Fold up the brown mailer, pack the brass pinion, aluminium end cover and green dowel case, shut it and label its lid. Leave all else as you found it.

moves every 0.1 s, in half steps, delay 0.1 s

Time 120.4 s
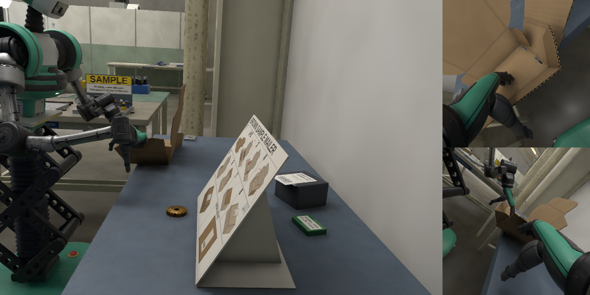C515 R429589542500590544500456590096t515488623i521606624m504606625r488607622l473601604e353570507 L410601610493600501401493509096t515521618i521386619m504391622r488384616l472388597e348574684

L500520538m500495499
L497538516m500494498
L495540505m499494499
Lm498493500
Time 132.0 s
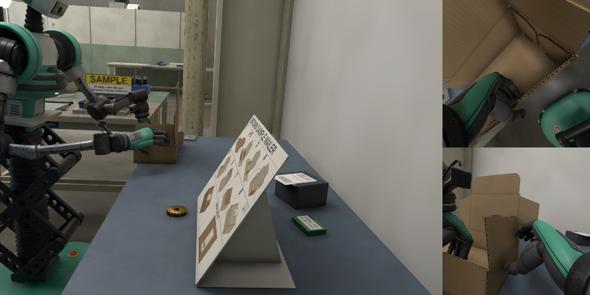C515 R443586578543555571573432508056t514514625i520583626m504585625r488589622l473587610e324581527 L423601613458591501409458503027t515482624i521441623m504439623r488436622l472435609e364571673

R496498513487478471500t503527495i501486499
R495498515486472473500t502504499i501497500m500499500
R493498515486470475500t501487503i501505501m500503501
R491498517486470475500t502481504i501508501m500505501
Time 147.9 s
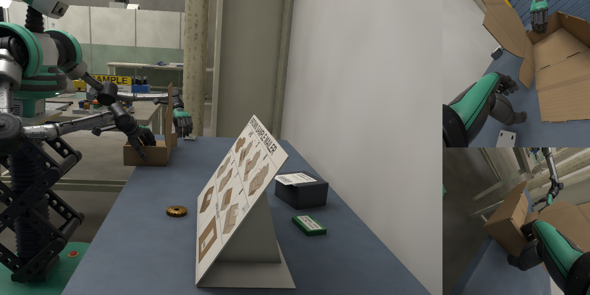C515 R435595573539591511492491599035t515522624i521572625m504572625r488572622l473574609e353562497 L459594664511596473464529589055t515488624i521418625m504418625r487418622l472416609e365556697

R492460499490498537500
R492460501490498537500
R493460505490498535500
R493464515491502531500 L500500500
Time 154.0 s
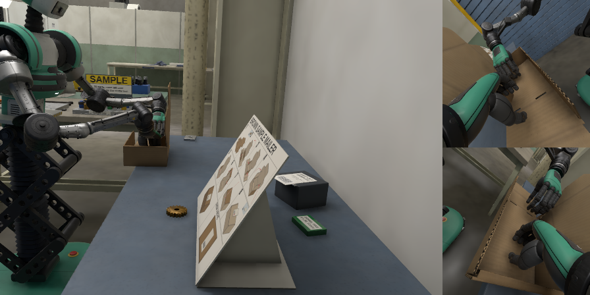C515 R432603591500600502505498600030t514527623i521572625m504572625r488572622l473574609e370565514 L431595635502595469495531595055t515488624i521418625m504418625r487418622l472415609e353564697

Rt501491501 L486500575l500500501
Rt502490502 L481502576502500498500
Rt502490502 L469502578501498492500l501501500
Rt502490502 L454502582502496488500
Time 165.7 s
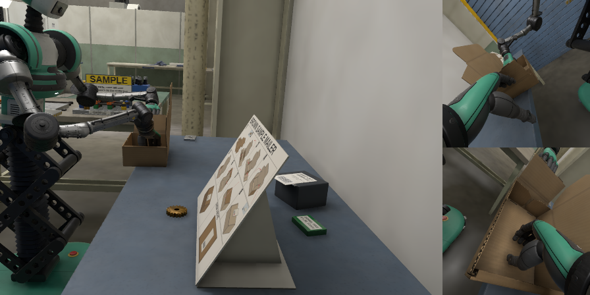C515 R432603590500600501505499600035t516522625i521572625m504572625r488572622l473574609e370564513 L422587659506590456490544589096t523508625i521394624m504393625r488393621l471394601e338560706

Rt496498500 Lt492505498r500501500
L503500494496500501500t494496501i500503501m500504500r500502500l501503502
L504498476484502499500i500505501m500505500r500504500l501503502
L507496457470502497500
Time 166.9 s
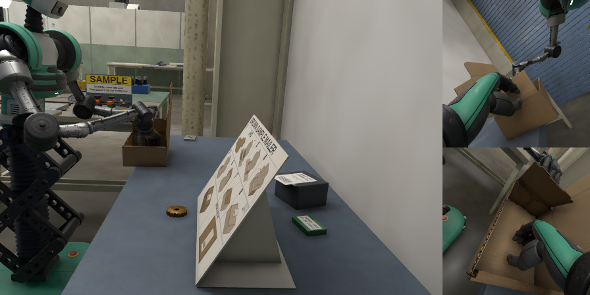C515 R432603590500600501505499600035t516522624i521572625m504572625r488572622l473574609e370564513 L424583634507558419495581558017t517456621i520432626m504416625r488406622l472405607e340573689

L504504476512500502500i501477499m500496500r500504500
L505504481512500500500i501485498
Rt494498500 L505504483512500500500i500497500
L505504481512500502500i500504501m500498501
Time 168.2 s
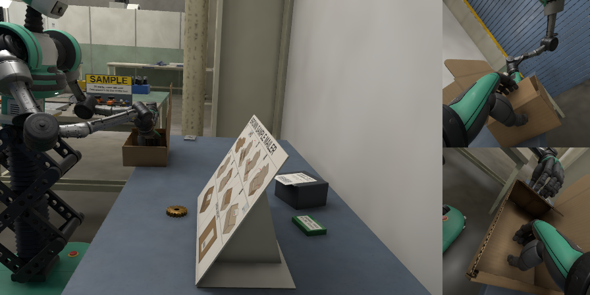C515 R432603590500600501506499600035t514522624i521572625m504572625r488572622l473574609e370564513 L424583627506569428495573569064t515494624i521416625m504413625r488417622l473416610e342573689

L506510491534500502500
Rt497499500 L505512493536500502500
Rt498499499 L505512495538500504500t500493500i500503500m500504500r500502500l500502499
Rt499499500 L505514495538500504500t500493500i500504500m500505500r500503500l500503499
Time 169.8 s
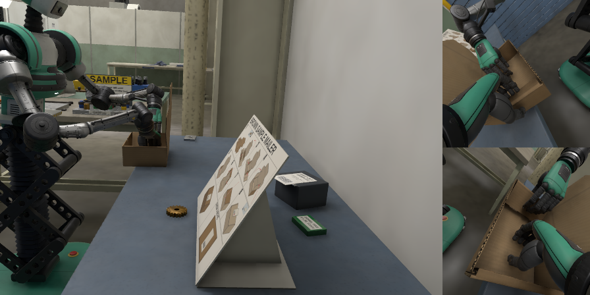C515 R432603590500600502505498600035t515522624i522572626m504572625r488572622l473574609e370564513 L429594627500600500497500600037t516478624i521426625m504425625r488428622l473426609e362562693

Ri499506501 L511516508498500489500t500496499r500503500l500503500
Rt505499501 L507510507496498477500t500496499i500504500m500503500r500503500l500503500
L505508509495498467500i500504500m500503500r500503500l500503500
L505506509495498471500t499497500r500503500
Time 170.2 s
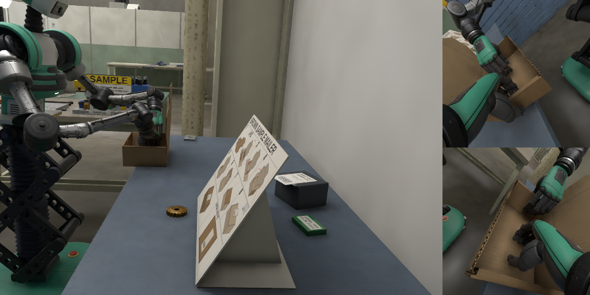C515 R432603590500600501505499600035t515522624i521573625m504572625r488572622l473574609e370564513 L431596629510600498496502600029t516473623i521429625m504429625r488432622l473430609e357563696

Ri499505501 Lt499497500i500505499m500503500l500502500
Lt500496500i500505499r500503500l500502500
Lt500505501i500501500m500500501r499496499l500496500
R504502501500500500500i500505501 L504502501m500499500
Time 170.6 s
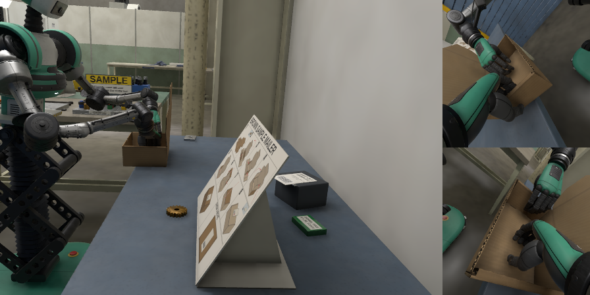C515 R432603590500600501504499600035t515522624i521572625m504572625r488572622l473574609e370564513 L431597629520598496496504600024t516470623i521431625m504431625r488434622l472433609e354563697

Rt505499501 Lt499507501i500501500
Ri500504501 Lt500502500
Rt498500500i500499500
Rt496501500 L498500500t500499500
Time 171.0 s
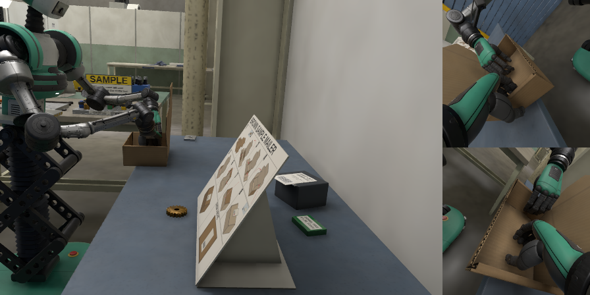C515 R433602590500600501504499600038t519521625i521576626m504572625r488572622l473574609e371564513 L432597629520598496496504600032t515477624i521430625m504430625r487430621l472428609e354563697

R498508498i500498500 L500502502500500498500i500502500
R494520497498500502500t496501500i500497500 L499502504499500492500
R492526497496502501500t496501499 L499504506497498483500i500503500
R492528497t496501499i500496499 L501506506494498475500
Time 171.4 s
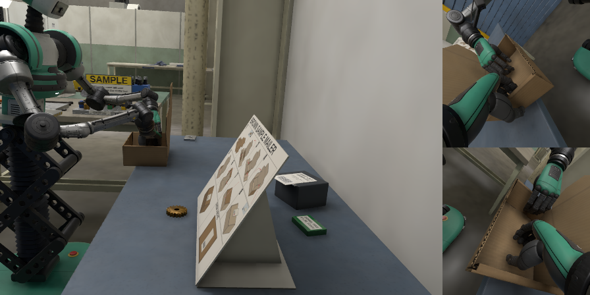C515 R433602590501600501505499600037t517521625i521576626m504572625r488572622l473574609e370564513 L431597629522598496496505600031t515476624i521429626m504430625r487430621l472428609e353563698

Ri501496499 L503508509493498468500
Ri502495500 L507508509494498464500i499504499
Rt497503500 L507510507494498463500
Ri502494500 L507510507494498463500
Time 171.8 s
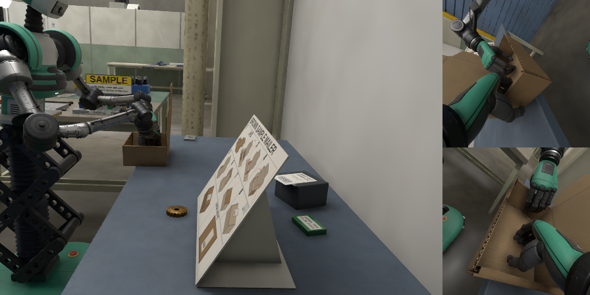C515 R432603590501600501506499600038t515520624i520575625m504572625r488572622l473574609e370565513 L432597631544590492496511599031t515476624i521430626m504430625r487430621l472428609e341564702

L505508507495498469500
Rt497504500i502493500 L505506505497498481500i500504499
L506504503
Li500505499m500501500
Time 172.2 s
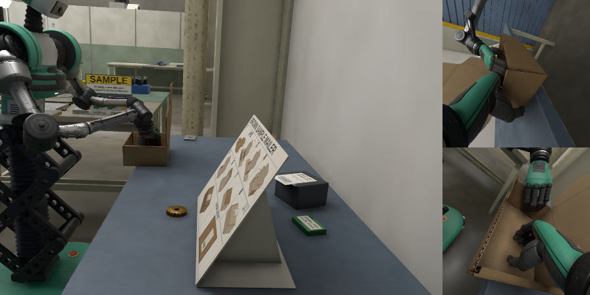C515 R432603590501600501506499600037t515520624i521573626m504572625r488572622l473574609e370565513 L433598631559580490497514599031t515476624i521429625m504430625r487430621l472428609e335564703

Rt498504499i501493499 Li500506499
Rt498505499 Lt500499500i500503500m500502500r501501501l500502500
Lt500495500i500501500m500502500r501504501l500505500
Li500501500m500501500
Rt498506499 Lt500496500i500501500r500506500l500505500
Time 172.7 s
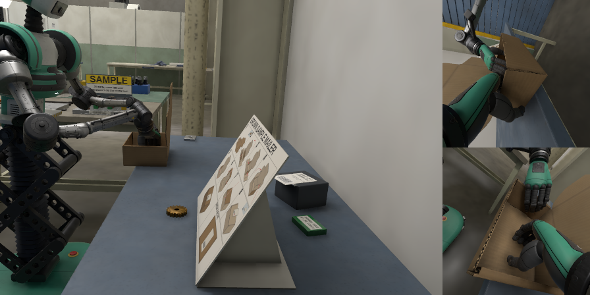C515 R432603590501600501506499600037t515520624i522572625m504572625r488572622l473574609e370565513 L433598631560580490497514599030t515474624i521429626m504430626r488431622l472430609e335564703

Lt500496500r500506500l500505500
Lr500501499l500505500
Lt500497500l500505500
Rt499506500 Lt500496500r500500499l500505500
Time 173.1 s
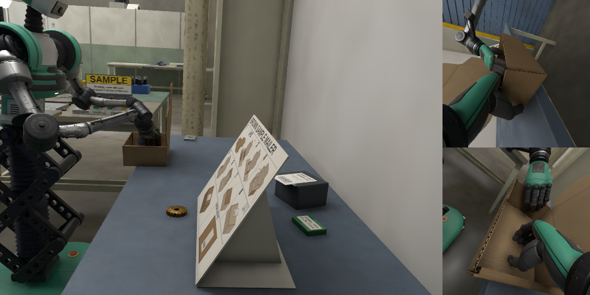C515 R432603590501600501506499600036t514521624i522572625m504572625r488572622l473574609e370565513 L433598631560580490497514599025t515469624i521428626m504430626r488434623l472437609e335564703

Ri500494500
Lt500497499i500504499m500502499l501496500
Rt500505500 Lt502481493i500513497m500507498r500503499
R497528493 Lt504466483i499521493m500511496r500505498
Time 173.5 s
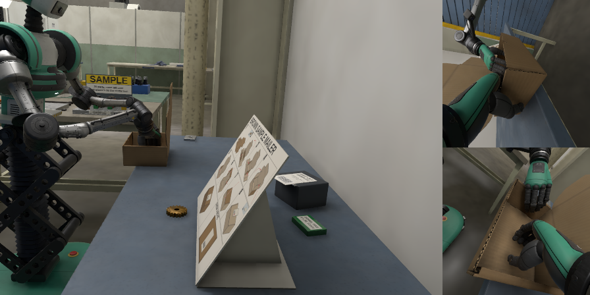C515 R432603590501600501506499600035t514522625i521572626m504572625r488572622l473574609e370565513 L433598631560580490497514599023t515467624i521428626m504431625r488433622l472437610e335564703

Lt505461478i499525491m500513495r500507498
Rt501505499 Lt505462479
Li500524492l500502500
Ri499494499 Li500522493
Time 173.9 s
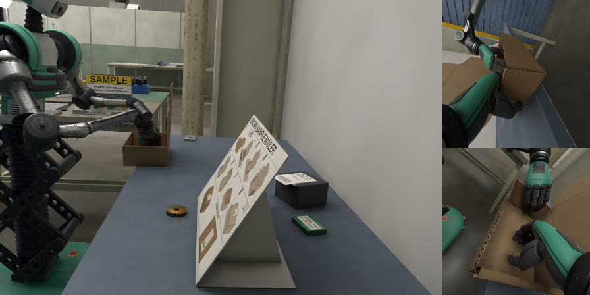C515 R432603590501600501506499600035t514522625i521571626m504572625r488572622l473574609e370565513 L433598632560580491497514599014t516463623i520433624m504434624r487436621l473435609e335564703

Li500518494m501508497r501505499l500501500
Li499515495m501506498r501505499l500499500
Rt502506499i500497499 Lt504468481i499513496m500506499r501505499l500504499
Lr500506498l500504499
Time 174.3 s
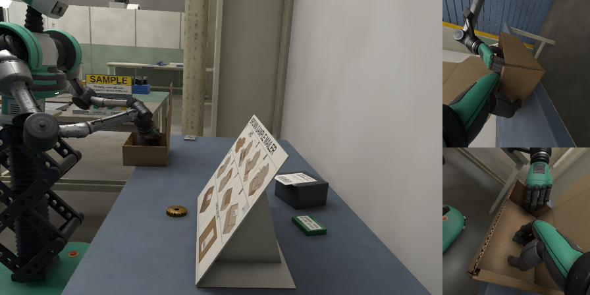C515 R432603590501600501506499600035t513521624i521570625m504572625r488572622l473574609e370565513 L434599633559580491497514599004t516458622i521440623m504439623r488438621l473436609e335564703

Rt503506500 L501496492
Rt503506500i500497500 L501492492t505467481
L503488492r501506498
Rt503506500 L503482492
Ri500498501 L503480492
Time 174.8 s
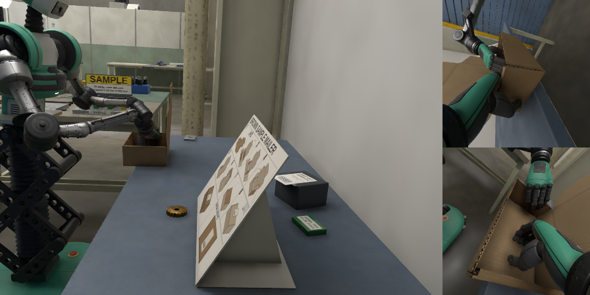C515 R432603590501600500506500600035t514522624i521571625m504572625r488572622l473574609e370564513 L433598632559580491497513599004t516459622i521441624m504439623r487439621l473437609e335564703

Rt504506500 Lt504467481
hold
Rt503505499
Ri499500501
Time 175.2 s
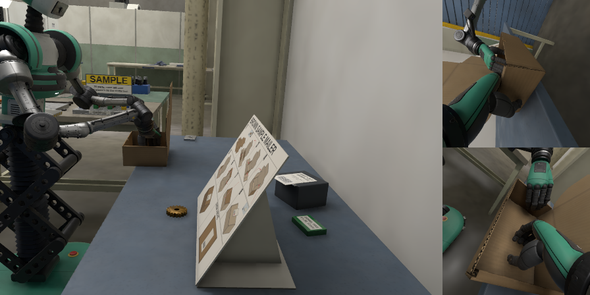C515 R432602590501600501505498600033t515522625i521570625m504572625r488572622l473574609e370564513 L433597632559581491497513599004t516459622i521441624m504439623r488439621l473437609e336563703

Rt503505499
Ri499501501
Rt501501500i500502501 Ll500503499
Ri500503501
Rt501500500i500504501
Rt501499500 L501494494
Ri500505501 L501502494
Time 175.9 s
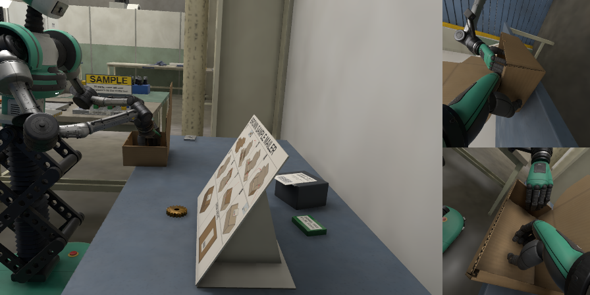C515 R432602591500600502505498600030t516525624i521569625m504572625r488572622l473574609e370565513 L434597632559581491497513599004t516459622i521441624m504439624r488439621l473437609e336563703

Rt500498501i500505502 L499510494m501505498
Rt500497501 L499512494t503468481r500507498
Rt500496501i500505502 L497518493
Rt500495501 L497526493
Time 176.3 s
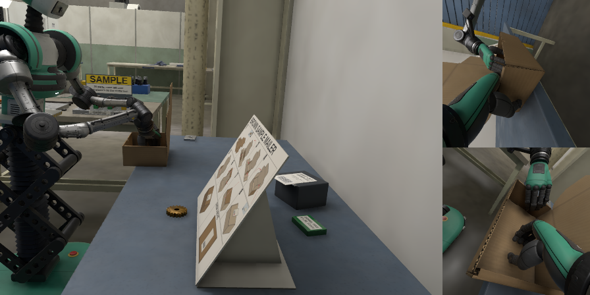C515 R432603590501600501505499600030t516526624i521570625m504572625r488572622l473574609e370564513 L433599632560580491497513599004t515459622i520441624m504439623r487439621l472437609e335564703

Rt500494501i501506502 L497532493
Rt499493501i501507502 L497538493t506466480i500515493m500507497r501505499l501502500
Rt499493501i501508501 L497540493
Rt499493501 Ll501502500
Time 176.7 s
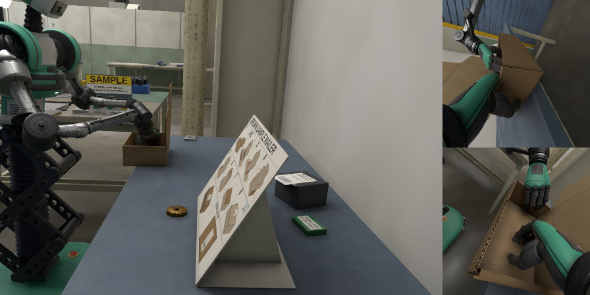C515 R432603590501600502506498600031t516525624i520569626m504572625r488572622l473574609e370565513 L433599632560579490497514599003t513458622i520441624m504439623r487438621l471436609e335564703

Rt499493501
Rt499492501i501508501 L499538494502502502500t508467480
Rt499491501i501509501
hold
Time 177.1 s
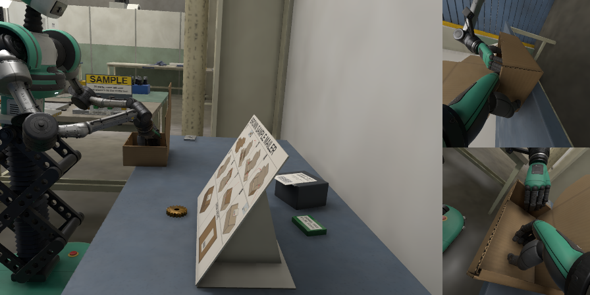C515 R432603590501600501506499600031t516524624i520570625m504572625r488572622l473574609e370565513 L433600632560580491496514599003t513458622i521441623m504439623r487438622l471436609e335564703

Rt499490501
R499512496i502509502 L499536494
R498478500498496502500t498489501 L499532492
R499440506498494502500i502509501 L499528492
R502406511500494500500t500503500i500501500 L501524494
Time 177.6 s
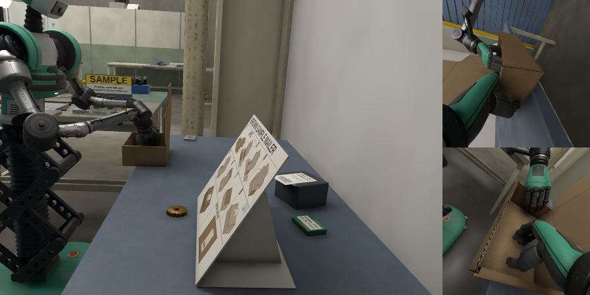C515 R431598590500600500504500600046t514515625i522579627m504572625r488572622l473574609e371564513 L433600632559580491496514599003t513458621i521441623m504439623r487438622l472436609e335564703

R499402508t501506500i499494499 L501522494
R496412499504504501500t501507499i499493499 L501518494
R496424487506512499500 L503514492
R492438476512520500500 L503510492
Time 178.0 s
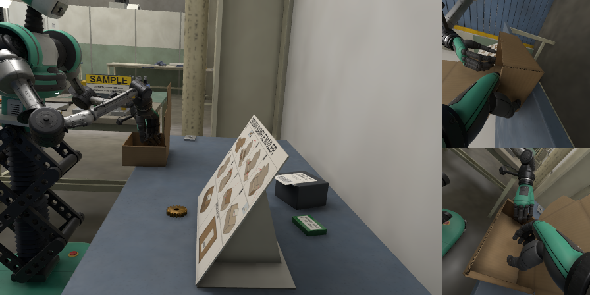C515 R430580591501600502506498600036t515521624i521573626m504572625r488572622l473574609e375560511 L433599632559580491497514599003t513458621i521440623m504439623r488438622l472436609e335564703

R489446470514526498500 L503508494500502500500
R487452467516530499500 L503504496
R495452469517532497500t500495501i500504500m500505501r500505500l500505500 L509502495
R520452477515534494500 L528502490
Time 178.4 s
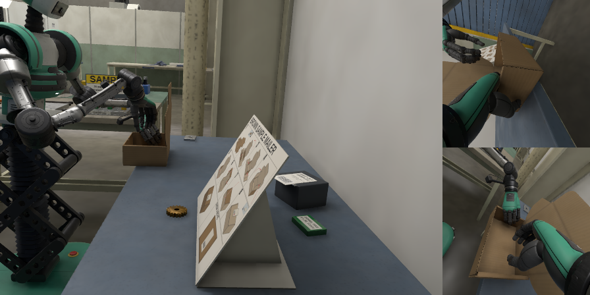C515 R428569585504599512525487596037t515521624i521573625m504573625r488573622l473575609e368560504 L434599631559580490498513599003t514458621i521440624m504439624r488438622l472437609e336564703

R543452483513536494500t500496500 L545502487498502500500
R555452487511538494500 L553502485
R557452487512538492500 L555504487500502500500
R555450487512536490500 L553504487500502500500
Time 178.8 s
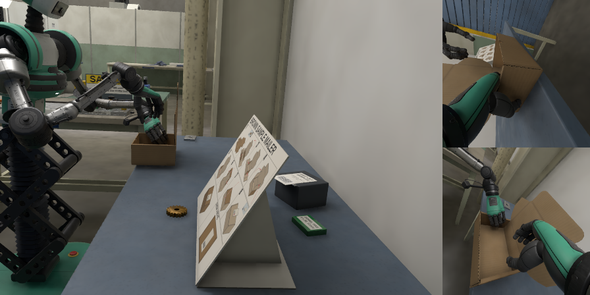C515 R436560582511598518545479587044t515517624i521576625m504576626r488577622l473579609e368559503 L443599629559580489499514599003t514457621i521439624m504439624r488439622l472437609e342566699

R553450487512536490500 L553504487t505468481i499517493r500506498
R553452487512538492500 L553504485498502500500
R555454487512538492500 L553504487
R555452487512538492500 L553504487500504500500
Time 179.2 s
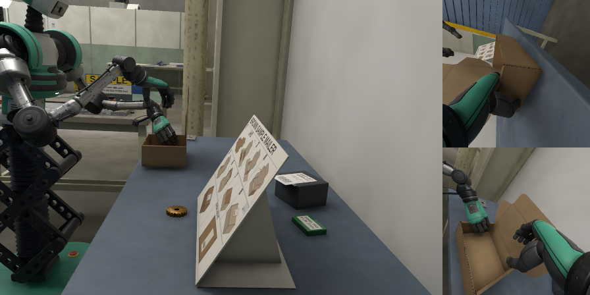C515 R447550580522595522564469570044t515517624i521576625m504577626r488577622l473579609e371558504 L453599626559580489500514599003t514457621i521439624m504439624r487439622l472437609e352567694

R547458488510532491500 L545504487
R527476494505518495500 L528504492
hold
R500500500
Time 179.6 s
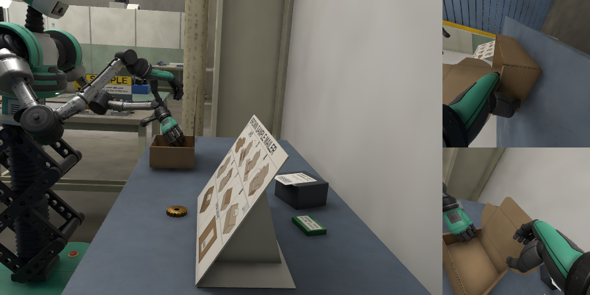C515 R456544578529593522574463556044t515517624i521576625m504577626r488577622l473579609e374557507 L461599624559580488502513599003t514457621i521439624m504439624r487439622l472437609e360566688

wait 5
Lt504469482i499518493r501505498l500501500
R502502498
hold
hold
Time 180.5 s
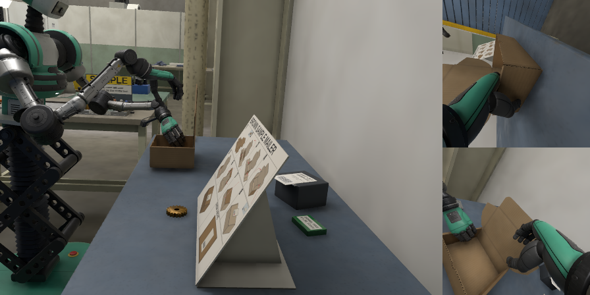C515 R455544578530593522574463556044t515517624i521576625m504577626r488577622l473579609e374557507 L461599624559580488502513599003t514457621i520439624m504439624r488439622l472437609e360566688

R507486509501514496500 L500506500
R515470519503526492500 L500508500
R518460525504532490500 L498510502
R520462524504532490500 L498512502
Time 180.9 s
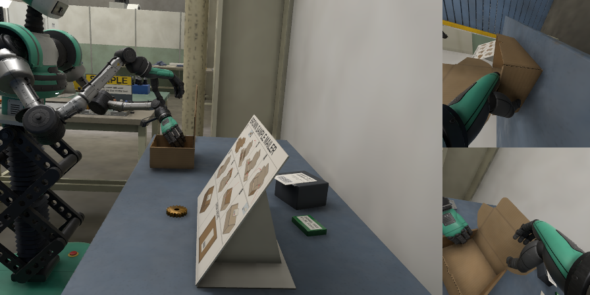C515 R457540580535592520578460547044t515517624i521576625m504577626r488577622l473579609e377557511 L460599624559580488502513599003t514457621i520439624m504439624r488439621l472437609e360566688

R520460524504532488500 L498514502
R520460524504532488500 L498516500
R520460524504532490500 L498518502
R520462524502532490500 L498520502
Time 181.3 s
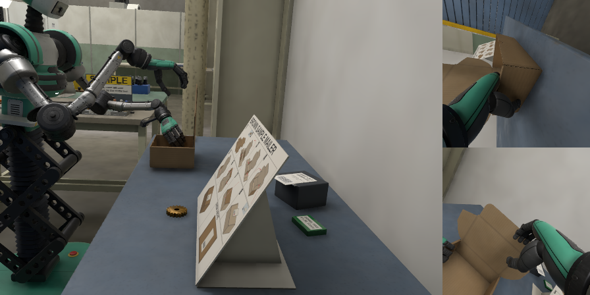C515 R461533583544589515583454531044t515517624i521576625m504577626r488577622l473579609e382557517 L460599624559580488502514599003t513457621i519439624m504439624r488439621l472437609e359566688

R522462524502532490500 L498522502
R521466522502530490500 L498524502
R514476514503520492500
Lt507468481i501517493
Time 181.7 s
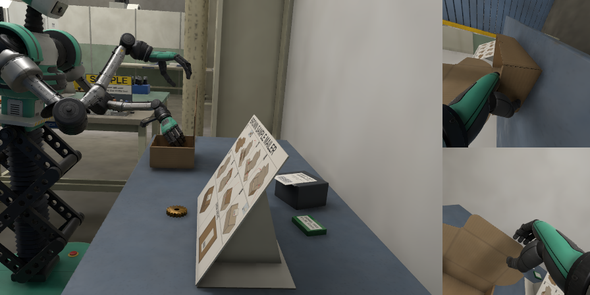C515 R465524588552585505585448509044t515517624i521576625m504577626r488577622l473579609e389553528 L460599624559580488501514599003t513457621i519439624m504439624r488439621l472437609e359566688

R504500501500502500500
R504502499
hold
R521504497
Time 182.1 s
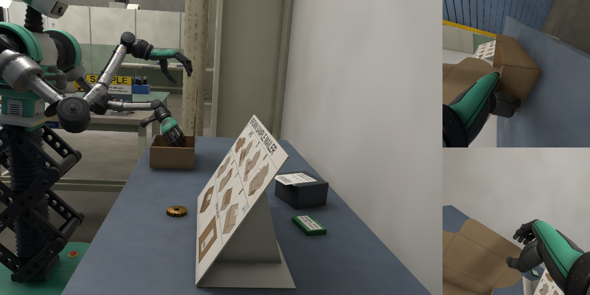C515 R466524588553585504584447507044t515517624i521576625m504577626r488577622l473579609e389553529 L461599624559580488501514599003t514457621i521439624m504439624r488439621l472437609e359566688

R550508494500498500500 L496524499506500501500
R574512492 L498524498510500502500
R583514491500498500500 L498524498510502502500
R566512495500498500500 L498522500508502501500
